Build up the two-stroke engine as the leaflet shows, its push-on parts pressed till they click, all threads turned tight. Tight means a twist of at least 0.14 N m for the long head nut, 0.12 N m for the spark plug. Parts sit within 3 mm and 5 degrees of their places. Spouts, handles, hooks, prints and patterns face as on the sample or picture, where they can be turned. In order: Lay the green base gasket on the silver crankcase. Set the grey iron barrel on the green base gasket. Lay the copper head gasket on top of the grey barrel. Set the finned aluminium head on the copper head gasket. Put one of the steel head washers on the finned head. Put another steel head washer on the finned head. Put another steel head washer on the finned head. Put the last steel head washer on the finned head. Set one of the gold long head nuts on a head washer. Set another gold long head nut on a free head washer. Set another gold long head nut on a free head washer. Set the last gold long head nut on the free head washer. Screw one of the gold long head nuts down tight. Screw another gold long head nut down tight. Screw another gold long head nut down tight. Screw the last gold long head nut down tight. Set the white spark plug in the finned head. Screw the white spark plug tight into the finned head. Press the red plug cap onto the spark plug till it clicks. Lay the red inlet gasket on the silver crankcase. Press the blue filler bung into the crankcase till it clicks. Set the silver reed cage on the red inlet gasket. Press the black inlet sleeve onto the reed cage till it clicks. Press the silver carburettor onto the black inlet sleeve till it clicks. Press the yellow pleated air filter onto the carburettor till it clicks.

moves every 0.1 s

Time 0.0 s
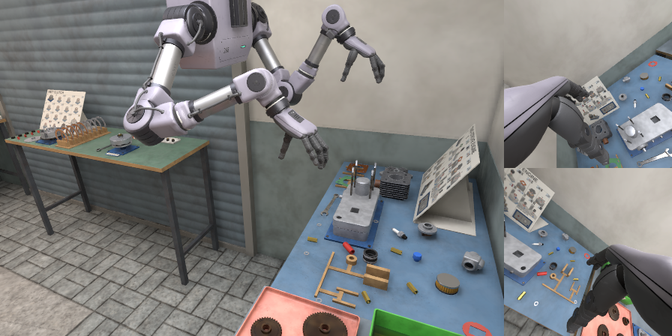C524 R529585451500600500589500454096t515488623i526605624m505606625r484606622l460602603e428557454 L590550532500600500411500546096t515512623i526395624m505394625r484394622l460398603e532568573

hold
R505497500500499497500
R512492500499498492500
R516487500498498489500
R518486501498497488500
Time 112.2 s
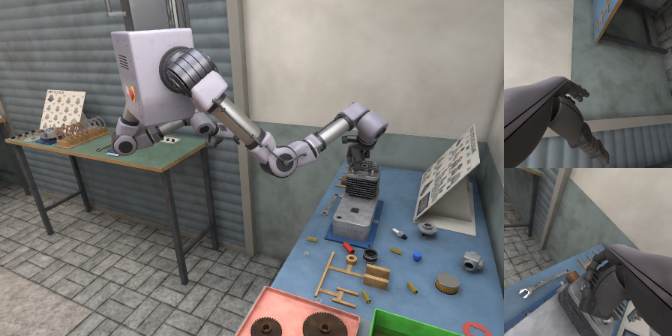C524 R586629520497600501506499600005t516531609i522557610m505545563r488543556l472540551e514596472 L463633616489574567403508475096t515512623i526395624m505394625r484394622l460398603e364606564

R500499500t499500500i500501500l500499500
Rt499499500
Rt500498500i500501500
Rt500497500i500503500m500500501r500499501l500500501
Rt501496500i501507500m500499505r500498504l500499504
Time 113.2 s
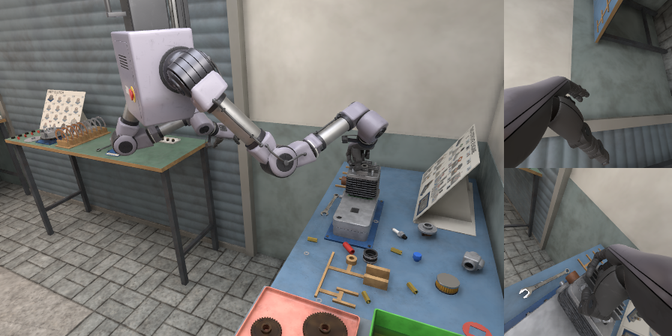C524 R586628520497600501506499600011t516528609i522564609m505543572r489540564l473537558e514595472 L462633616489574567403508475096t515512623i526395624m505394625r484394622l460398603e364606564

hold
R498489498500499500500t500498500i500502500r500500501
R495479494500498500500t500497500i500503500m500500501l500500501
R486486484500495500500r500500501
R476501473501491500500t500499500m500500502r500500501l500500501
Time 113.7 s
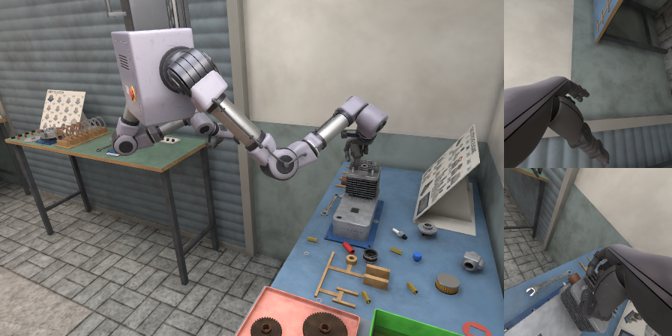C524 R583623517498600501502499600014t515526609i523567609m505543573r489540565l473537559e514596467 L463633616489574567403508475096t515512623i526395624m505394625r484394622l460398603e364606564

R469515466501488500500
R469524465501488500500
R469529465501488501500
R470530466501488501500
R471530467501488500500
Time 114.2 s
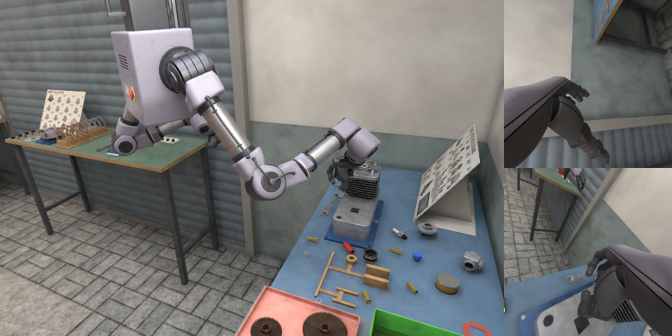C524 R565636496498600502477498597015t515526609i523567609m505543574r489540566l473537559e503599443 L462633616489574567403508475096t515512623i526395624m505394625r484394622l460398603e364606564

R471530467501489500500
R470531466500488501500
R471530466500488501500
R471530467501489500500
R471530467501489500500
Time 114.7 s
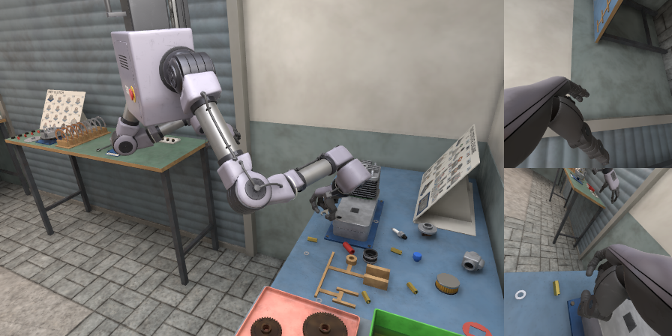C524 R549653478497600503457497590015t515526609i523567609m505543574r489540566l473537559e492597426 L463633616489574567403508475096t515512623i526395624m505394625r484394622l460398603e364606564

R471529468500489500500
R474527471500490500500
R477524475501491501500
R480522477501492501500
R486519483500494500500
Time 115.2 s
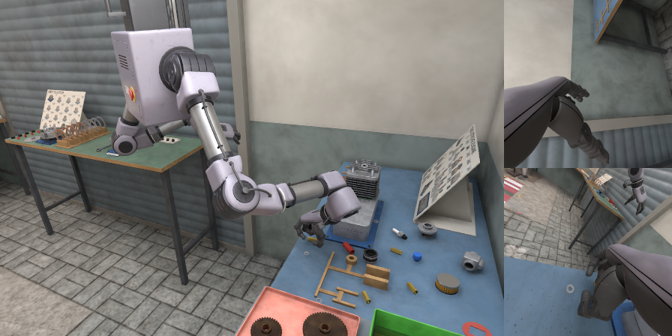C524 R537667463496600503442495581015t515526609i523567609m505543574r489540566l473537559e485594418 L462633616489574567403508475096t515512623i526395624m505394625r484394622l460398603e364606564

R491517490
R495511496499499500500
hold
R500500500500499500500
hold
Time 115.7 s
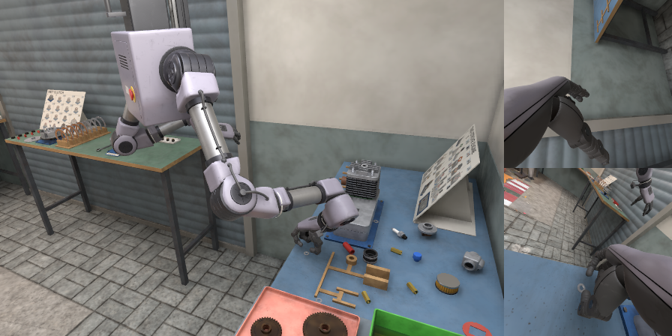C524 R535670462497600503440496580015t515526609i523567609m505543574r489540566l473537559e483596419 L462633616489574567403508475096t515512623i526395624m505394625r484394622l460398603e364606564

hold
R501506500
R501512500500501500500
R500513501
R499510501
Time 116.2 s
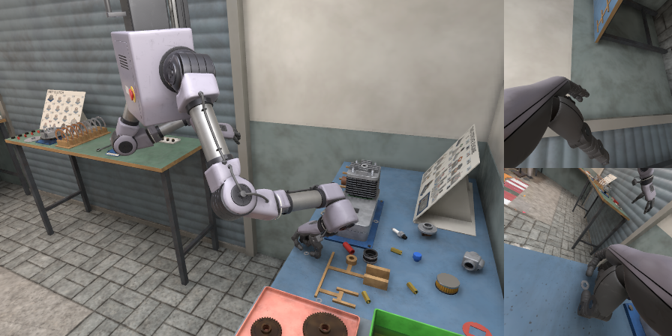C524 R535675462496600503440495580015t515526609i523567609m505543574r489540566l473537559e483598422 L462633616489574567403508475096t515512623i526395624m505394625r484394622l460398603e364606563

hold
R500502500
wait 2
Rt500501501i500499500
Rt500504501i500495500
R499500500
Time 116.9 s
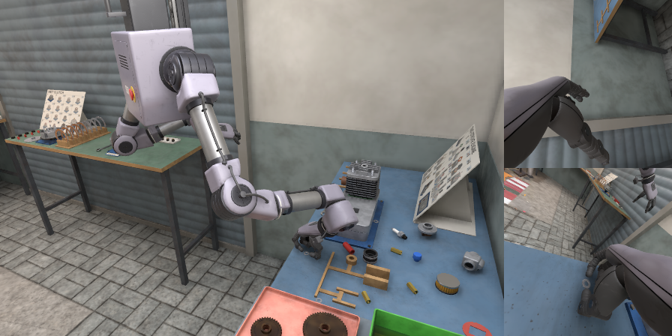C524 R535675462497600503440496580011t516528608i522564609m505543574r489540566l473537559e483598423 L463633615489574567403508475096t515512623i526395624m505394625r484394622l460398603e364606563

Ri500495500
Rt500502500i500495500
Ri500495500
Rt500502500i500495500
Rt500503500i500495500
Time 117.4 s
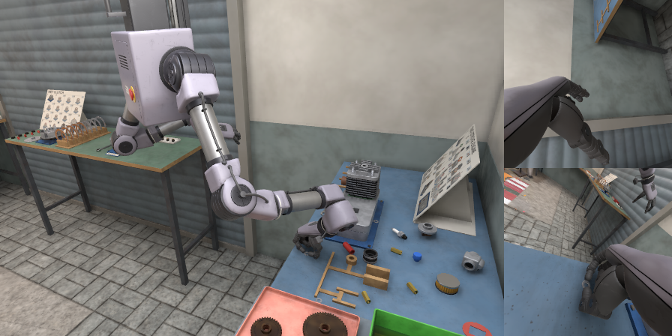C524 R535675462497600503440496580005t516531608i522558610m505543574r489540566l473537559e483598422 L463633616489574567403508475096t515512623i526395624m505394625r484394622l460398603e364606564

Rt500499500i500499500
Rt500502499i500497498m500500499r500500499l500500499
Rt501504498i500496497m500500497r500500497l500500497
hold
Rt501506499i500495498m500500497r500500497
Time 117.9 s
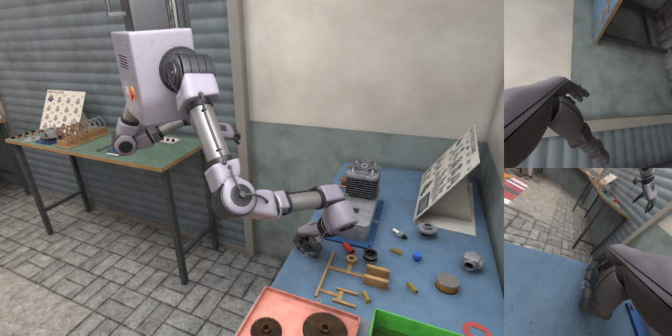C524 R535675462497600503440496580004t516531608i522557609m505543572r489540563l473537556e483598422 L462633616489574567403508475096t515512623i526395624m505394625r484394622l460398603e364606564

Rm500500497r500500497l500500498
Rm500500497l500500498
R500499500m500500497r500500497l500500498
R500493501m500500497r500501497l500501498
R502485502
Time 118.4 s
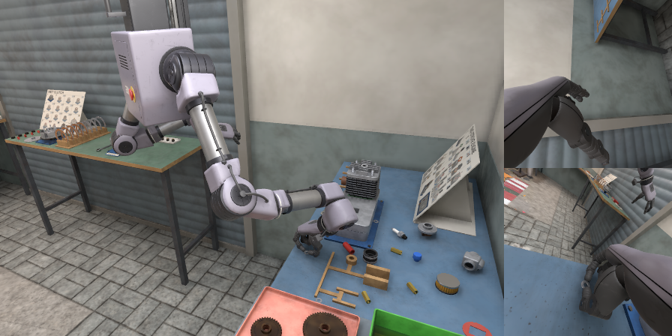C524 R535673462497600503440496580004t515532609i522557610m505543567r488541558l473538554e483598422 L462633616489574567403508475096t515512623i526395624m505394625r484394622l460398603e364606564

R509479506500502500500m500500497r500501498l500501498
R517477512500505500500
R525474519500508500500t501505497m500500497r500501498l500501498
R530471523500509500500
R533469524500510500500
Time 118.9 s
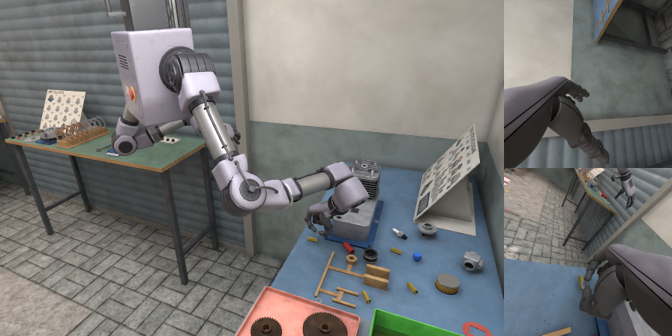C524 R547659471497600503450496587004t515532608i522557610m505543563r488542556l472539551e489595422 L462633616489574567403508475096t515512623i526395624m505394625r484394622l460398603e364606563

R535467526500510500500m500502499r500501500l500501499
R536467527501510500500
R535469526501511500500
R535470526500511500500
R536471527500511500500
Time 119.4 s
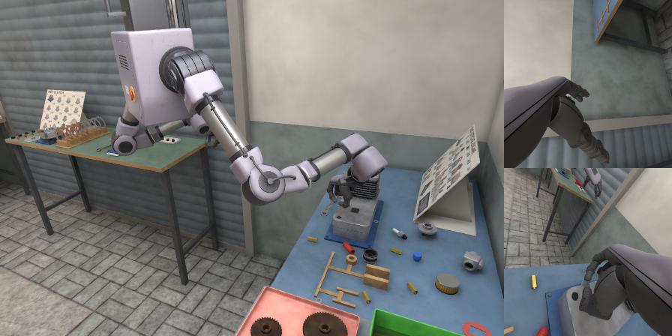C524 R566642485497600504469495595005t515531608i522557610m505545562r488543556l472540550e501595433 L462633615489574567403508475096t515512623i526395624m505394625r484394622l460398603e364606563

R537471528500511500500
R537471527500511500500
R536471527500511500500
R536471527500511499500
R536473527499510499500
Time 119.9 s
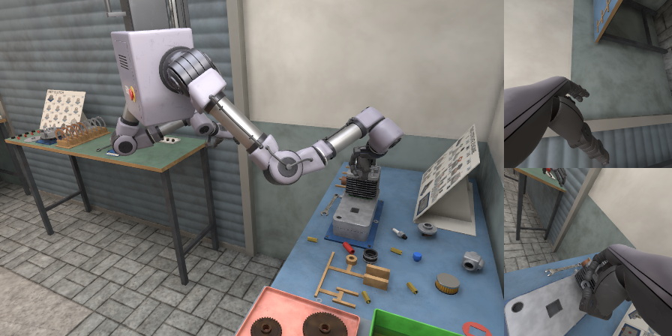C524 R586626501498600505489495599005t515531608i522557610m505545562r488543556l472540550e515592451 L462633616489574567403508475096t515512623i526395624m505394625r484394622l460398603e364606563

R534478525499510500500
R531486524500510499500
R528495521500508499500
R520506515500506499500
R513511510500504499500
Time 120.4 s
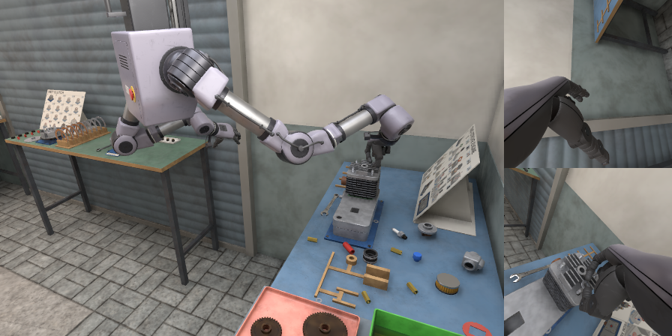C524 R601622512498600505504495600005t515531608i522557610m505545562r488543556l472540550e525585469 L463633616489574567403508475096t515512623i526395624m505394625r484394622l460398603e364606563

R506510504
hold
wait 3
R500500500
R500501500
R500503500
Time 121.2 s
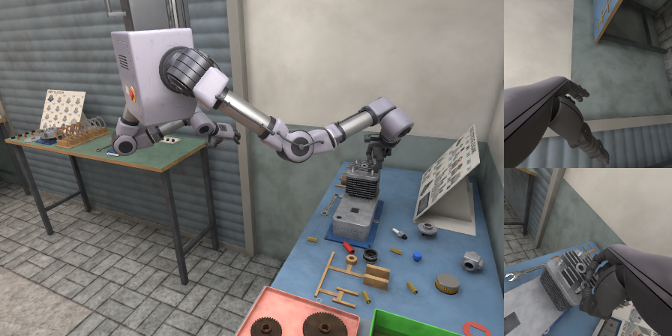C524 R602624512499600504505496600005t515531608i522557610m505545562r488543556l472540550e526584470 L462633616489574567403508475096t515512623i526395624m505394625r484394622l460398603e364606564

R500505499501500500500
R499506499
R499506499
R500505500
R501505500
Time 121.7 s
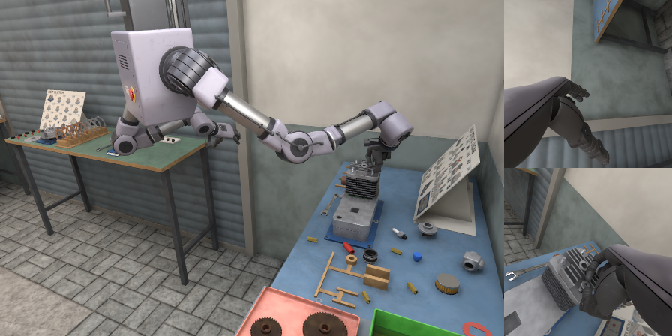C524 R601627512499600505505495600005t515531608i522557610m505545562r488543556l472540550e525584470 L462633616489574567403508475096t515512623i526395624m505394625r484394622l460398603e364606564

R501505500
R500504500
hold
hold
hold
Rt501503499i500497498
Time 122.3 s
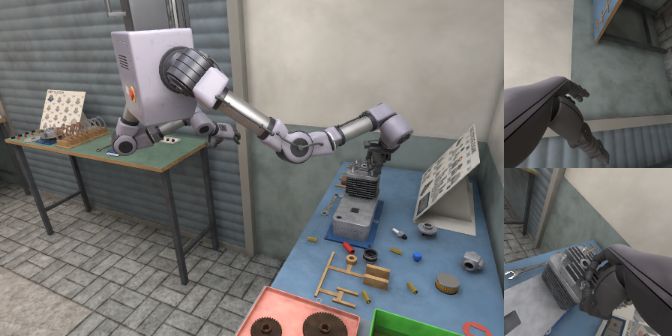C524 R602629512499600505505495600005t515531608i522557610m505545562r488543556l472540550e525584470 L462633616489574567403508475096t515512623i526395624m505394625r484394622l460398603e364606564

R500499500t500499500i500499500
Ri500501500
Rt500499500
Rt500499500i500502500
Rt500496500i501506500m500499505r500498504l500498504
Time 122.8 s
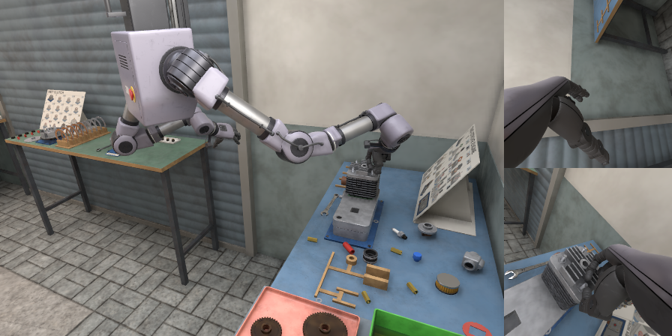C524 R601628512499600505505495600007t515530608i522558610m505545563r488543556l472540550e525584470 L462633616489574567403508475096t515512623i526395624m505394625r484394622l460398603e364606564

Ri501507500m500498507r500499505l500499505
Rt500498500m500498507r500499505l500499506
Rm500500506r500499505l500499505
Rt500501500i500501500m500500505r500499504l500499504
Rr500499504
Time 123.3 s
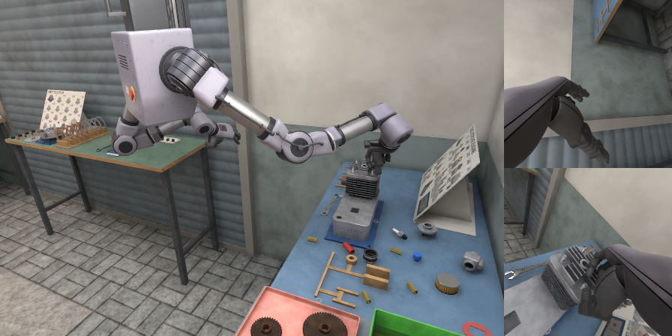C524 R602628512499600505505495600011t515528608i522565610m505543573r489541564l473538559e525584470 L462633616489574567403508475096t515512623i526395624m505394625r484394622l460398603e364606564

hold
hold
R498489498t500498500i500503500
R495480493500498500500
R487484480500494500500i500502500
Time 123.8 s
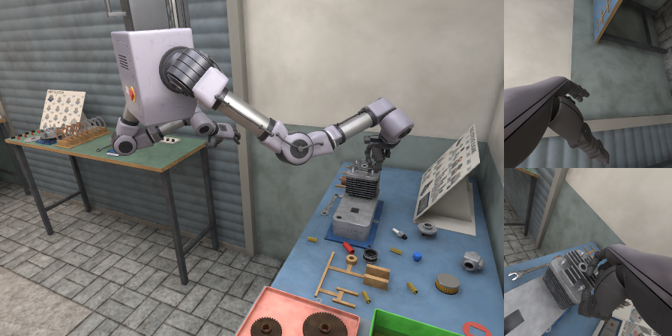C524 R600623510499600505503495600014t515527608i523567610m505543574r489540566l473538559e525585468 L463633616489574567403508475096t515512623i526395624m505394625r484394622l460398603e364606564

R479495468500490501500
R473507461500488501500
R471515458500487500500
R471519458500487500500
R471522457500487501500
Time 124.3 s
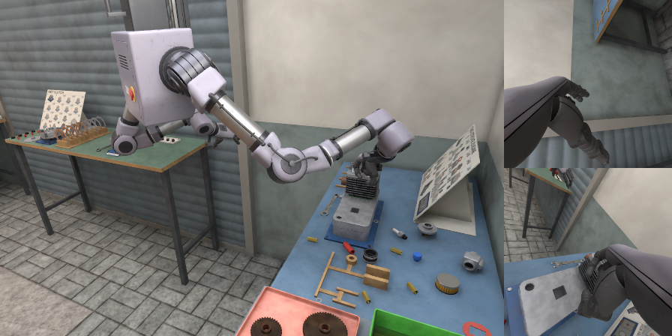C524 R585629488498600504480495598014t515526608i523567610m505543574r489540566l473538559e517589447 L462633616489574567403508475096t515512623i526395624m505394625r484394622l460398603e364606564

R471522458500487501500
R472521459501488501500
R472522459500488501500
R471522458500487500500
R471522459500487500500
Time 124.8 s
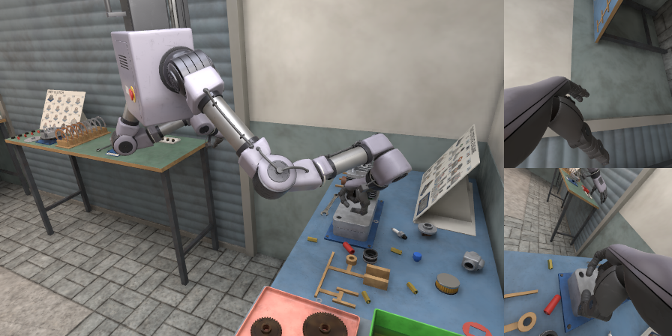C524 R571639468497600504460495591014t515526608i523567610m505543574r489540566l473538559e508587427 L462633616489574567403508475096t515512623i526395624m505394625r484394622l460398603e364606564

R471522458500487501500
R472521459500488501500
R473521460500488500500
R472521460499488500500
R472522459499487500500
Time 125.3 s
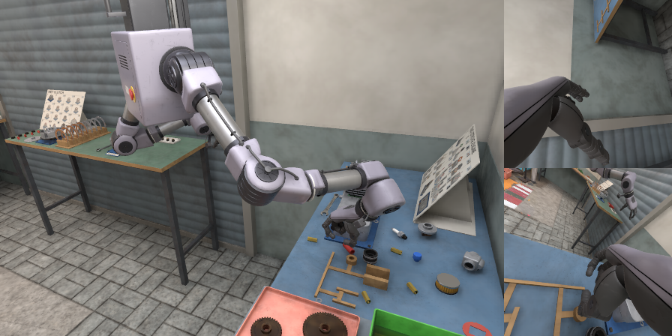C524 R554653443496600503437495578014t515526608i523567610m505543574r489540566l473538559e500582414 L462633616489574567403508475096t515512623i526395624m505394625r484394622l460398603e364606564

R472522459500487500500
R472521460500488500500
R472520461499488500500
R474520462499489501500
R478517468500490501500
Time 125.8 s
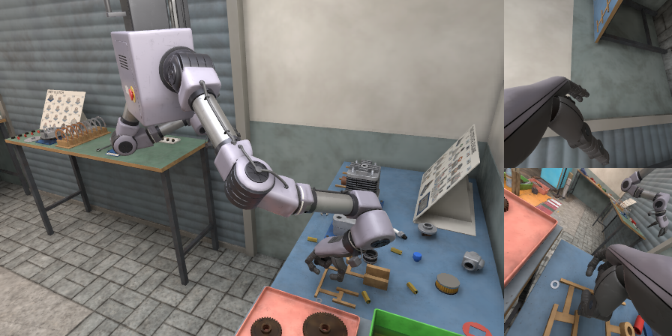C524 R540664421495600502422495562014t515526608i523567610m505543574r489540566l473538559e493580408 L462633616489574567403508475096t515512623i526395624m505394625r484394622l460398603e364606564

R482515474500491500500
R486515481499494500500
R490515487499496500500
R496509494
R500503499
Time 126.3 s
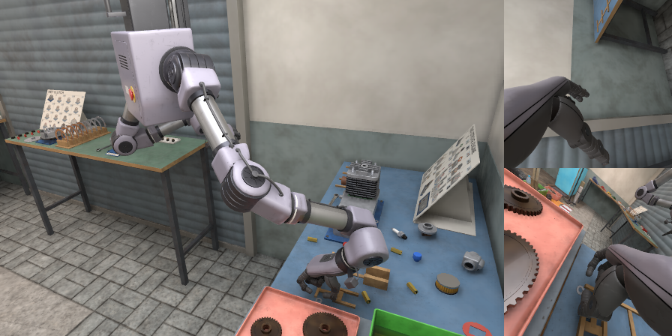C524 R534670413495600502417495555014t515526608i523567610m505543574r489540566l473538559e491583409 L462633616489574567403508475096t515512623i526395624m505394625r484394622l460398603e364606564

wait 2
R500500500
hold
R500501500
R501506499
R502512499
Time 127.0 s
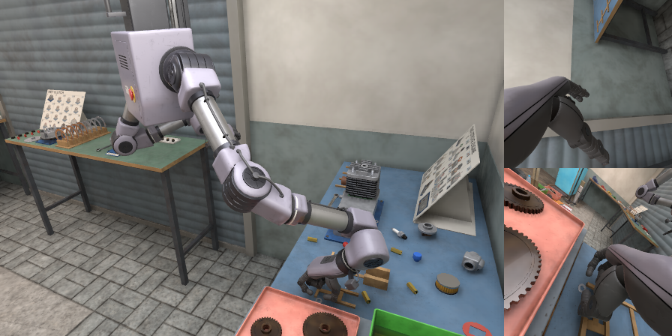C524 R535672413495600501417495555014t515526608i523567610m505543574r489540566l473538559e492584410 L462633615489574567403508475096t515512623i526395624m505394625r484394622l460398603e364606564

R502513500500499499500
R500510500
R500506499500500500500
hold
Rt500498501
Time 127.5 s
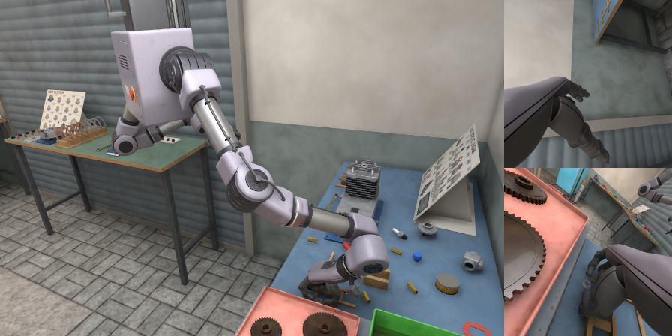C524 R535676413496600502416496555013t515527607i523567610m505543574r489540566l473538559e493587415 L463633616489574567403508475096t515512623i526395624m505394625r484394622l460398603e364606563

hold
Rt500500502i500498500
R499501500t500504501i499495500
R499500500
Ri499495500
Ri499495500
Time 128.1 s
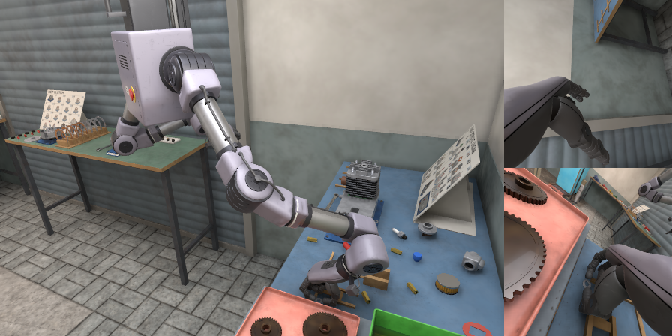C524 R535675413496600501416496555007t515530608i522561610m505543574r489540566l473538559e493587414 L463633616489574567403508475096t515512623i526395624m505394625r484394622l460398603e364606564

Rt500502501i499495500
Ri499495500
Rt500503501i499495500
Rt500500499i500498499
Rt501503498i500496497m500500498r500500498l500500499
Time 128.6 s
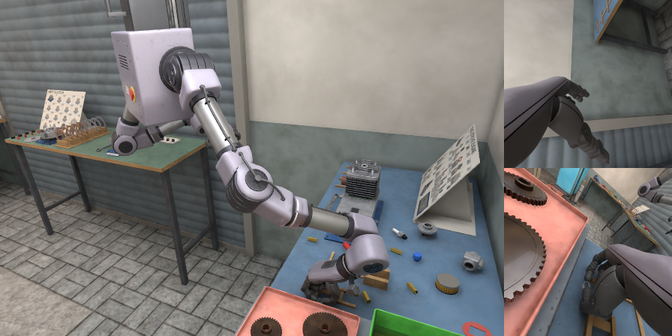C524 R535675413496600501416496555004t515531608i522557610m505543574r489540566l473538559e493587414 L463633616489574567403508475096t515512623i526395624m505394625r484394622l460398603e364606564

Rt501504498i500495496m500500497r500500497l500500497
Rt501506498i500495497m500500497
Rm500500497r500500497
Rm500500497r500500497l500500498
Rm500500497l500500498
R500499500m500500497r500500497l500500498
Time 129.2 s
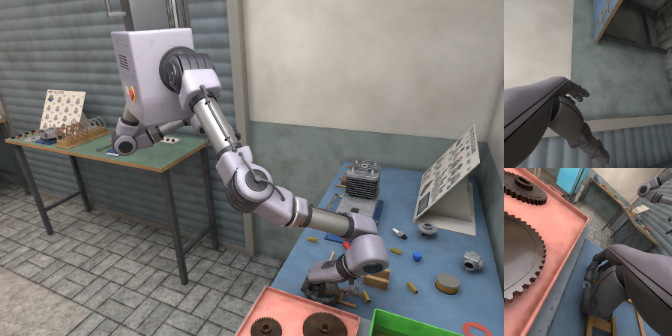C524 R535675413496600502416496555004t515531608i522557610m505543569r489540561l473538555e493587414 L463633616489574567403508475096t515512623i526395624m505394625r484394622l460398603e364606564

R500492500m500500497l500501498
R501485502
R505482511500502500500m500500497r500501498l500501498
R511482523500504500500
R516481533500505500500
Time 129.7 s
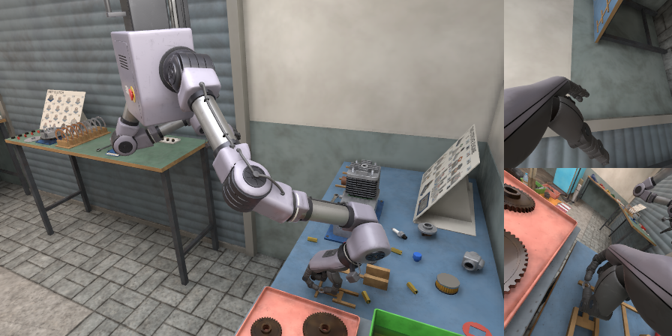C524 R538668418496600501418496557004t515531608i522557610m505544564r488541557l473539552e492583410 L462633615489574567403508475096t515512623i526395624m505394625r484394622l460398603e364606564

R519480538500506500500m500501499r500501499l500501499
R521479542501507500500
R521478544501508500500
R521478545500508500500
R522478544500507500500
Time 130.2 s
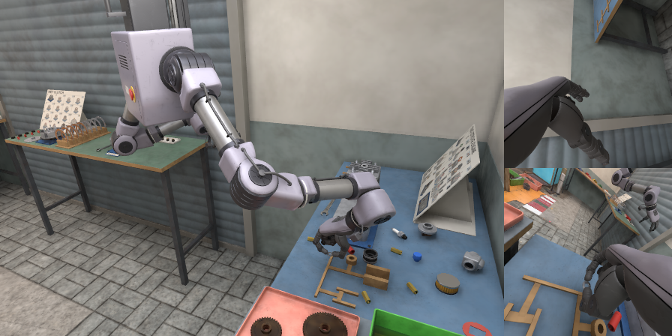C524 R548656441496600501426496567005t515531608i522557610m505544563r488542557l472540551e496584413 L462633616489574567403508475096t515512623i526395624m505394625r484394622l460398603e364606563

R522478545501507500500
R522477545501507500500
R522478544500507500500
R522478545500508500500
R522478545500508500500
